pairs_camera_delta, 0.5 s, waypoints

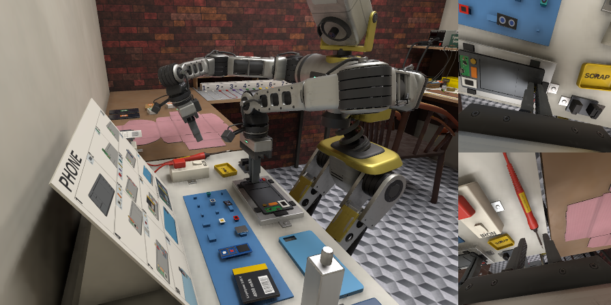R -104 -56 966, 32 83 46, -31 -37 88, 33. L 70 69 817, 1 94 33, -31 -31 90, 6. Base. Camera 409, 0 -92 -39

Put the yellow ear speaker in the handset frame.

R: position x=+0 y=+0 z=+0 | L: position x=-3 y=-1 z=+1 rotation rx=+0.0 ry=-0.1 rz=+0.1 grip=+2 | base forward=+0 left=+0 turn_left=+0.0
